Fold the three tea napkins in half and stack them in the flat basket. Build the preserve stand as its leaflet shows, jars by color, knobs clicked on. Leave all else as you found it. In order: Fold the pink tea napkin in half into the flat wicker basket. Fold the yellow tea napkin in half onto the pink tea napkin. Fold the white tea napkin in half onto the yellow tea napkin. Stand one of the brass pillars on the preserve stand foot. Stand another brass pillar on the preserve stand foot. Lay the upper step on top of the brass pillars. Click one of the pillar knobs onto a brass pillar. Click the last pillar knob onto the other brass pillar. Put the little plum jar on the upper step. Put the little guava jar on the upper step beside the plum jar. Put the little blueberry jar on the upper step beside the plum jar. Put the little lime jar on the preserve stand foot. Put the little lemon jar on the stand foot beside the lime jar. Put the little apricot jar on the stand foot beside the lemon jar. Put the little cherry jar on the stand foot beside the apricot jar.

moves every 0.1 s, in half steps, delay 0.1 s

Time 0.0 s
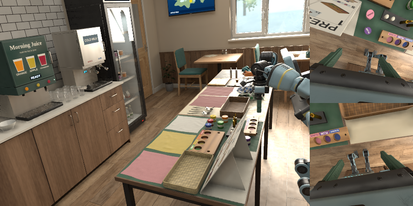C519 R680634659499600499540501592110e719617714 L627627561499600500540500592110e673602505

hold
E507500
E520501
E530502
E526502
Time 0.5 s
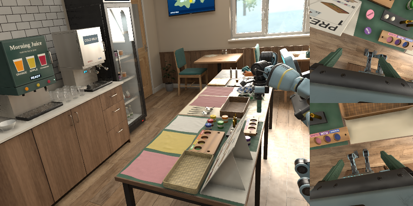C519 R680634659499600499540501592110e720617714 L627627561499600500540500592110e673602505

hold
hold
hold
hold
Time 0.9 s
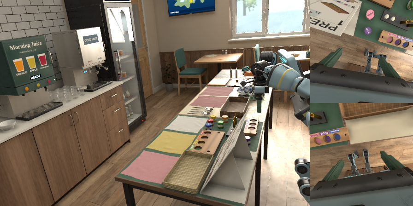C519 R680634659499600499540501592110e719617714 L627627561499600500540500592110e673602505

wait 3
R500494500 L500494500
R502484499e504484499 L502484499e506484500
R504474499e508470498 L504474499e510468499
R504464499501500502500e510462497 L504464499501500502500e510456499
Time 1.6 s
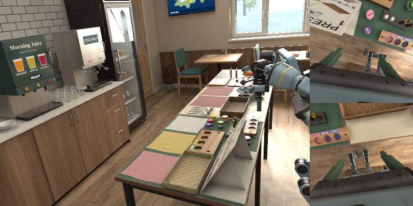C519 R680630658499600500540501592110e720613713 L628624560499600500540500592110e675598506

R502458499e507458494 L502456499e509454502
R500448500e505454490 L500448500e509450508
R498450501e505456490 L500452500e507452508
R500458500e507458494 L500458500e506456505
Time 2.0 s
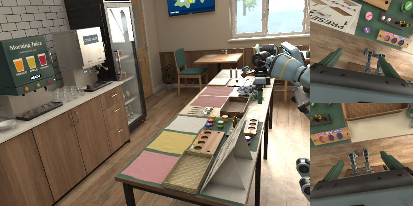C519 R681620658499600500540501592110e722604711 L628613560498600500540500592110e677587507

R500462500e507460496 L500462500e505458503
R500460500e507460496 L500460500e505458503
R500464500e507460496 L500462500e505460503
R498462501e507460494 L498462501e503460503
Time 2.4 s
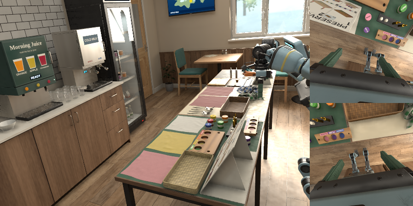C519 R681611658499600500540501592110e724595710 L628604560498600500540500592110e678578507

R498462501e505462496 L498464501e503460503
R500460500e505460496 L500462500e505460503
R500460500e507460494 L500460500e503460503
R500460500e505460494 L500458500e504460505
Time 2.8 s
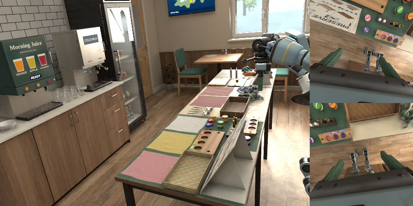C519 R681602658499600500540501592110e725586709 L628596560499600500540500592110e678569508

R500462500e505460494 L498460501e504460505
R498462501e505460496 L498462501e503462503
R498462501e505460494 L500462500e502462501
R500460500e505460494 L500460500e503460503
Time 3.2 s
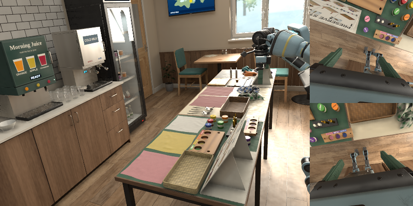C519 R680593659499600500540501592110e726577708 L628587560499600500540500592110e679561509

R500462500e505460496 L500462500e503460503
R498462501e505460496 L498464501e501462502
R498468501e504462499 L498468501e500464500
R498478501e504470501 L498478501e500468500
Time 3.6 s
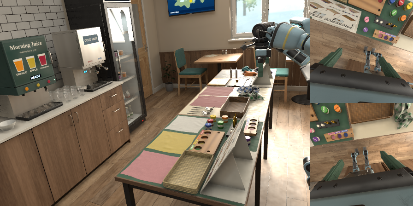C519 R680585658499600500540501592110e727569707 L628579560499600500540500592110e679552510

R498490501499500498500e502484501 L498490501499500498500e498484501
Re498498501 L498498501
R500500500
hold
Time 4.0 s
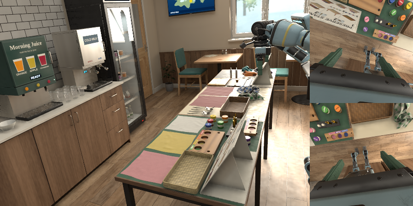C519 R680584659500600499540501592110e727567708 L627578561500600500540500592110e679550510

hold
hold
hold
B500502500
B500503500
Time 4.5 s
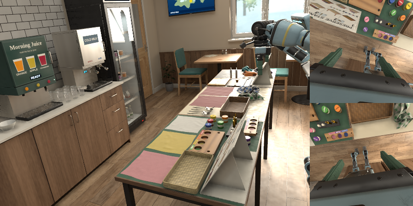C519 R680584659500600500540501592110e727567707 L627578561499600500540500592110e679550509

B500505500
B500507500
B500509499
B500510499
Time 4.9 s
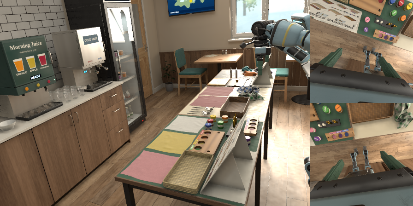C519 R679584656500600499540501592110e726567705 L626577558499600500540500592110e678550507

B500512499
B500513499
B500515499
B500516499
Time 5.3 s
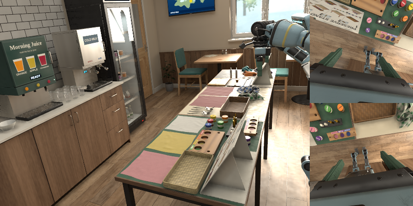C519 R677584652500600500540501591110e724567700 L624577554499600500541500591110e675550502

B500518499
B501520499
B501521499
B500522499
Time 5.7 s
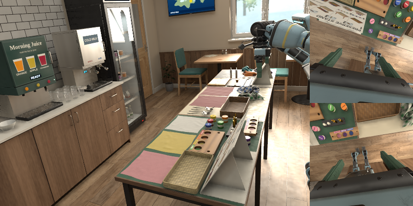C519 R674584644499600500541501591110e721567692 L621577547499600500541500591110e671550494

B500524499
B500525499
B500527498
B500528498
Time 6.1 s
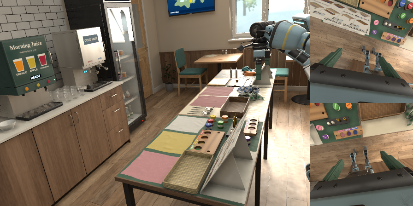C519 R670584635499600500541501591110e717567682 L616577537499600500541500591110e666550485

B500529498
B501530499
B501531499
B500532498
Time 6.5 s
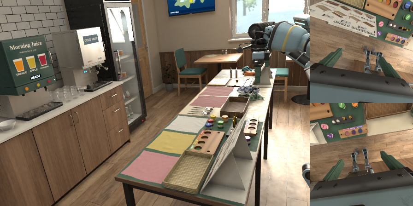C519 R664584623499600500542501591110e711567670 L610577526499600500542500591110e660550473

B500533498
B500534498
B500535498
B501536498
